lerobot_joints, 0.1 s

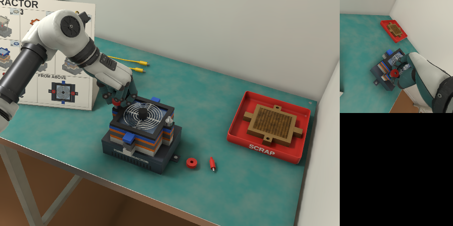R joints 14 10 96 -24 -94 63, 451 -383 142, 0 1 -100, 35 -94 -1, 19, tips 13 29 124, 24 63 125, 7 63 125, -10 41 57, -21 41 51. Torso joints 451. Base. Camera -126 -735 733, 68 25 -69, 39 -92 6
{"j1.pos": 13.5, "j2.pos": 9.9, "j3.pos": 95.9, "j4.pos": -24.3, "j5.pos": -94.5, "j6.pos": 63.4, "grip.pos": 19, "thumb_x.pos": 12.6, "thumb_y.pos": 29.2, "thumb_z.pos": 123.9, "index_x.pos": 24.4, "index_y.pos": 62.9, "index_z.pos": 125.3, "middle_x.pos": 6.7, "middle_y.pos": 62.8, "middle_z.pos": 125.3, "ring_x.pos": -9.6, "ring_y.pos": 40.6, "ring_z.pos": 57.1, "little_x.pos": -21.5, "little_y.pos": 40.9, "little_z.pos": 51.4, "t1.pos": 450.7, "forward.pos": 0.0, "left.pos": 0.0, "turn_left.pos": 0.0}

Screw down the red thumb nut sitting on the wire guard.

{"j1.pos": 15.0, "j2.pos": 8.6, "j3.pos": 93.9, "j4.pos": -27.5, "j5.pos": -96.2, "j6.pos": 67.2, "grip.pos": 4, "thumb_x.pos": 18.3, "thumb_y.pos": 48.2, "thumb_z.pos": 117.9, "index_x.pos": 22.1, "index_y.pos": 53.0, "index_z.pos": 121.9, "middle_x.pos": 6.0, "middle_y.pos": 51.9, "middle_z.pos": 120.6, "ring_x.pos": -10.2, "ring_y.pos": 41.2, "ring_z.pos": 56.6, "little_x.pos": -21.5, "little_y.pos": 41.9, "little_z.pos": 50.4, "t1.pos": 450.8, "forward.pos": 0.0, "left.pos": 0.0, "turn_left.pos": 0.0}
